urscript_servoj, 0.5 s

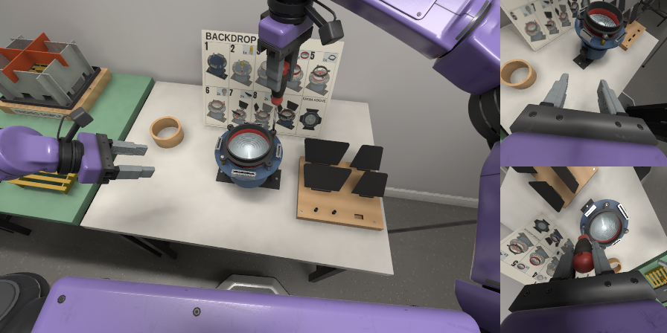R joints 111 16 91 75 62 127 143, 521 -24 1099, 1 0 -100, -80 60 -1, 32. L joints 60 113 109 137 121 44 -69, 385 270 964, 39 -66 -64, -86 -51 0, 56. Torso joints 715. Base. Head 4 59. Camera 117 6 1416, 51 4 -86, 8 -100 0
servoj([1.9304, 0.2729, 1.5907, 1.3059, 1.0882, 2.2127, 2.4985]) # right
rq_move(167) # right
servoj([1.0398, 1.9665, 1.9012, 2.3990, 2.1137, 0.7722, -1.2024]) # left
rq_move(104) # left
set_torso([0.715])
set_base([0.000, 0.000, 0.0000])
set_head([0.0785, 1.0286])

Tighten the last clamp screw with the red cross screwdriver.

servoj([1.9504, 0.2704, 1.5768, 1.2926, 1.1146, 2.2078, 2.3445]) # right
rq_move(194) # right
set_base([0.000, 0.000, -0.0002])
